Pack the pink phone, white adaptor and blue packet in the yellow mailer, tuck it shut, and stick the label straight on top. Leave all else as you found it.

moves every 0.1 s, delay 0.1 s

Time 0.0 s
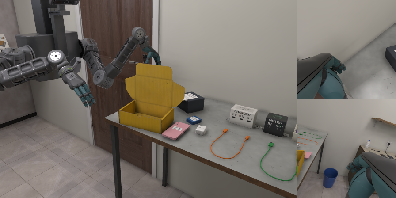C522 R436594478535594502554482418096t515488623i521606624m504606625r487607622e321578468 L507587595497596472424480439096t515512623i521394624m504394625r487393622e430603586

hold
R500499500 L500499500
R500497500e500497500 L500497500e500497500
R500493500e500493500 L500493500e500493500
R500489500e500489500 L500489500e500489500
R500486500e500486500 L500486500e500486500
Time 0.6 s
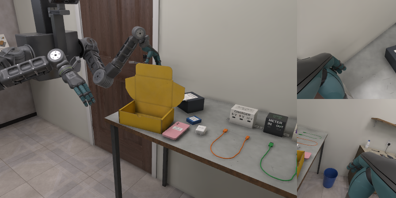C522 R436593478535594502554482418096t515488623i521606624m504606625r487607622e321577468 L507586595497596472424480439096t515512623i521394624m504394625r487393622e430602586

R500483500e500483500 L500484500e500483500
R500481500e500481500 L500481500e500481500
R500478500e500479500 L500478500e501478500
R500475500e501477500 L500474500e502476500
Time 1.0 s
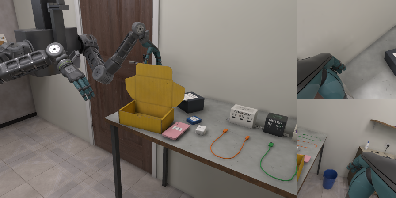C522 R436587478535594502554481418096t515488623i521606624m504606625r487607622e321570468 L507580595497596472424480439096t515512623i521394624m504394625r487393622e430595586

R500474500e501477500 L500474500e502476500
R500476500e501478500 L500477500e501477500
R500478500e500478500 L500478500e500478500
R500479500e500478500 L500479500e500478500
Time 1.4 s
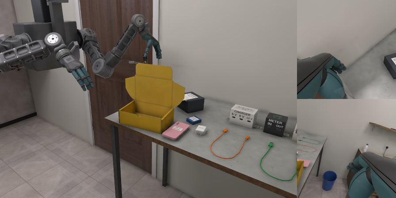C522 R436575478535594502554481418096t515488623i521606624m504606625r487607622e322561468 L507568595497596472424480439096t515512623i521394624m504394625r487393622e431585586

R500479500e500478500 L500479500e500479500
R500479500e500479500 L500479500e500479500
R500478500e500479500 L500478500e500478500
R500478500e500478500 L500477500e500477500
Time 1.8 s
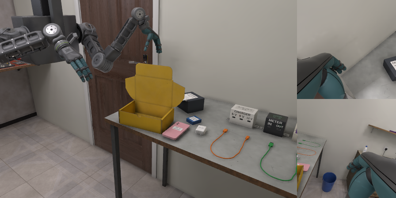C522 R436566478535594502554481418096t515488623i521606624m504606625r487607622e322551468 L507559595497596472424480439096t515512623i521394624m504394625r487393622e431576586

R500479500e500478500 L500479500e499478500
R500479500e500478500 L500479500e500478500
R500479500e500478500 L500479500e500479500
R500479500e500478500 L500479500e500479500
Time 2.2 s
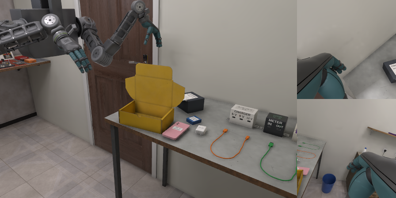C522 R436557478535594502554482418096t515488623i521606624m504606625r487607622e322542468 L507550595497596472424480439096t515512623i521394624m504394625r487393622e431567586

R500478500e500479500 L500478500e500478500
R500478500e500478500 L500478500e500478500
R500477500e501478500 L500477500e501478500
R500480500e500479500 L500480500e500480500
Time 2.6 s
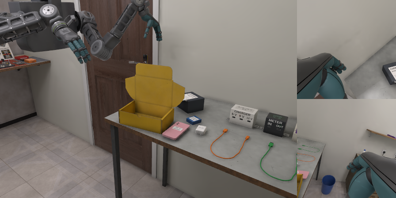C522 R436549478535594502554481418096t515488623i521606624m504606625r487607622e322533468 L507542595497596472424480439096t515512623i521394624m504394625r487393622e431558586

R500481500e500480500 L500481500e499480500
R500479500e500479500 L500479500e500479500
R500478500e501479500 L500478500e501478500
R500479500e500479500 L500479500e500479500
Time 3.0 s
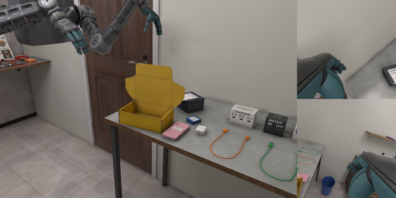C522 R436539478535594502554482418096t515488623i521606624m504606625r487607622e322524468 L507532595497596472424480439096t515512623i521394624m504394625r487393622e431549586

R500480500e500479500 L500480500e499479500
R500479500e500478500 L500479500e500478500
R500479500e500479500 L500479500e500479500
R500480500e500480500 L500480500e500480500
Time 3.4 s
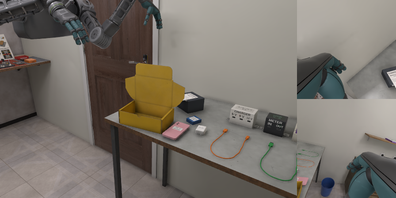C522 R436530478535594502554481418096t515488623i521606624m504606625r487607622e322515468 L507523595497596472424480439096t515512623i521394624m504394625r487393622e431540586

R500479500e500480500 L500479500e500480500
R500480500e500479500 L500480500e500480500
R500479500e500480500 L500479500e500480500
R500480500e500480500 L500480500e500480500
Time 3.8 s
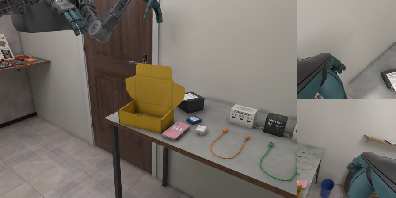C522 R436522478535594502554481418096t515488623i521606624m504606625r487607622e322507468 L507516595497596472424480439096t515512623i521394624m504394625r487393622e431531586

R500479500e500480500 L500479500e500479500
R500480500e500479500 L500480500e500480500
R500481500e500480500 L500481500e500481500
R500481500e500481500 L500481500e500481500
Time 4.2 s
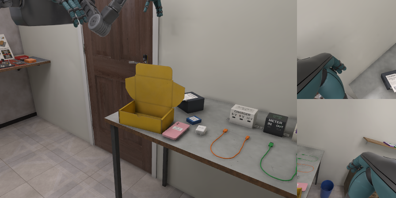C522 R436514478535594502554481418096t515488623i521606624m504606625r487607622e322498468 L507507595497596472424480439096t515512623i521394624m504394625r487393622e431523586

R500480500e500481500 L500480500e500480500
R500480500e500480500 L500480500e500480500
R500481500e500480500 L500481500e500481500
R500482500e500481500 L500482500e500481500
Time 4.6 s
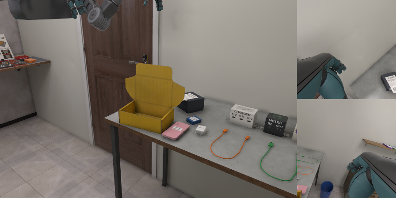C522 R436504478535594502554481418096t515488623i521606624m504606625r487607622e322490468 L507498595497596472424480439096t515512623i521394624m504394625r487393622e431514586

R500482500e500482500 L500482500e499481500
R500483500e500482500 L500484500e498482501
R500486500e499482500 L500487500e497484501
R500491500e499487500 L500490500e498489501
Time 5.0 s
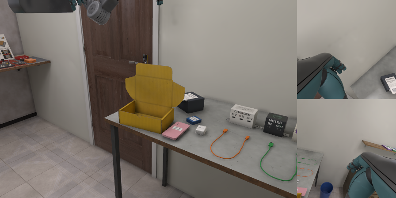C522 R436497478535594502554482418096t515488623i521606624m504606625r487607622e322482468 L507490595497596472424480439096t515512623i521394624m504394625r487393622e430507586

R500494500e500493500 L500493500e500493500
hold
hold
hold
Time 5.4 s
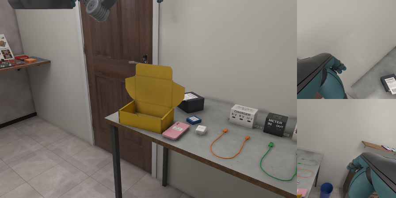C522 R436494478535594502554482418096t515488623i521606624m504606625r487607622e321478468 L507488595497596472424480439096t515512623i521394624m504394625r487393622e430504586

hold
R498507512509504499500 L501510488500508496500t500490501i500510501m500511500r500511500e494513506
R495515524518508498500 L503521476499515493500t500492502i500504501m500502500r500506500e490527514
R493522532523511498500 L502526472499517492500t500495501i500503501m500503500e492533521
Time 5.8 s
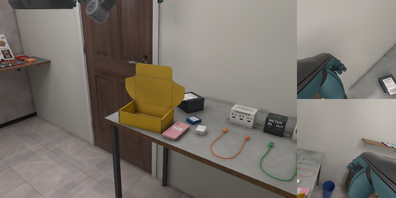C522 R435496481536593508551488415096t515488623i521606624m504606625r487607622e321479468 L507490591498596473419483445091t515506624i521401626m504400625r488400622e429505587

R493522533524513498500 L503521474499517492500t500495501i500502501m500502500r500503500e496530523
R494522534524514499500 L502518475499517493500t500483501i500512501m500507500e498527525
R494522532524515500500 L502517475499517493500t500498499i500503499m500505500e500524526
R494521532524515501500 L501516475498517493500i500499499e499522525
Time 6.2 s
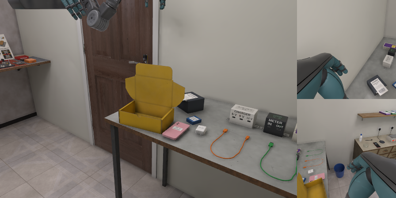C522 R432505496542585532533518408096t515488623i521606624m504606625r487607622e322484469 L508499580502596472406492466074t515495626i521408627m504404625r488403622e427518596

R494521531524516502500 L500516476498516493500r500501500e499520524
R494520530523516503500 L500515477498516492500i500499500e499518524
R494520530522517504500 L499514479499516492500e499517524
R494520529522517505500 L497513480499517492500e500515525
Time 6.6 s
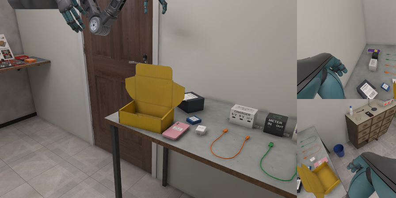C522 R430513510549573548511550414096t515488623i521606624m504606625r487607622e324491472 L509506570505595469401502490082t515501624i521404626m504405625r488404622e426527606

R494520529522518506500 L496514480499517493500e501514527
R493520529521518507500 L494515481499516493500e501513529
R493519528520518508500 L492515482498516493500e501513531
R493518527519518509500 L490516483498516493500e501512532
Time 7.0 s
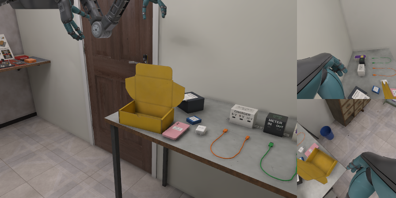C522 R427521522556561555485574434096t515488623i521606624m504606625r487607622e326498475 L507512562508594467402513513082t515501624i521404626m504405625r488404622e427532617

R493518527519518510500 L488517485499516493500e501511534
R493517526518518511500 L486518487499517492500e501509536
R492517526518518513500 L483519489499517492500e501508539
R492516526517518514500 L480520491498516493500e503505544
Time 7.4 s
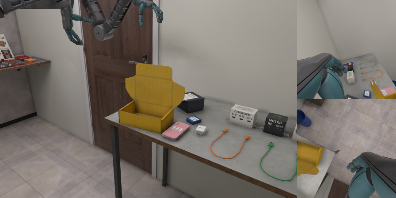C522 R424528533562555555459583463096t515488623i521606624m504606625r487607622e328506479 L502519556510593464410524536082t515501624i521404626m504405625r488404622e427537632

R492516525516518514500 L478521493498516493500e505502547
R491515525515518515500 L475523496499517493500e498502543
R490515525515518516500 L472524498499517493500e489504536
R490514524515517517500 L469526500499517493500
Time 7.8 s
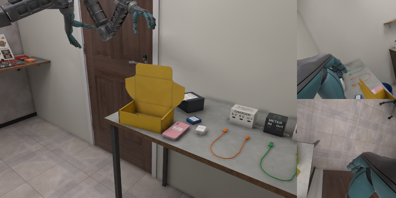C522 R421535544564557551436576496096t515488623i521606624m504606625r487607622e330513484 L492528553511591460424533556082t515501624i521404626m504405625r488404622e428538650

R490513524514517518500 L466528503499516493500
R489511524513516519500 L463529506499516493500
R488511524512515520500 L460530509499517493500
R488510522511515521500 L458532512499517493500
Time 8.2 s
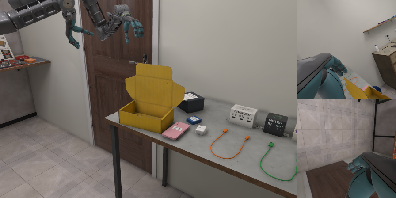C522 R416540553561563548422558524096t515488623i521606624m504606625r487607622e331519489 L479538554510590457441540570082t515501624i521404626m504405625r488404622e420539665

R488508522510514521500 L457533515499516493500
R488507520510513520500 L456534516499515494500
R489506519509512519500 L457533518499514494500
R489505517507510518500 L458532518499513494500
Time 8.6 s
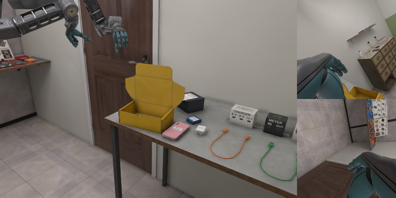C522 R410544563549574547417524550096t515488623i521606624m504606625r487607622e332524494 L459553560509588453466547581082t515501624i521404626m504405625r488404622e415535683

R490504516506509517500 L459531519499512495500
R490503513506508516500 L462529518499511496500
R492502511505506514500 L467526517500510496500
R495501507503504508500 L480516510
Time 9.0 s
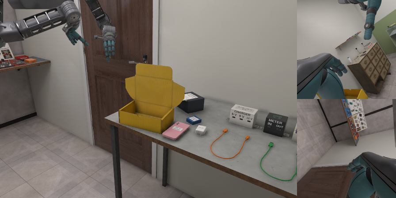C522 R405546569536580548421499561096t515488623i521606624m504606625r487607622e332527498 L442566567508587451484550585082t515501624i521404626m504405625r488404622e413526697

R498500503501501503500 L493505504500502499500
Re500502503
R501500499 L501500500
hold
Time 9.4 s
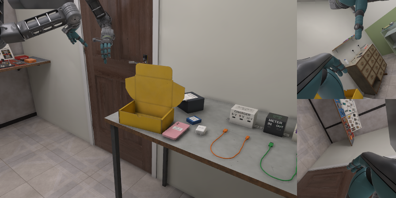C522 R404546570533581549422494563096t515488623i521606624m504606625r487607622e332528500 L438568569508587450488550586082t515501624i521404626m504405625r488404622e414523700

hold
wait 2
B501500503
B503500506
B505500509
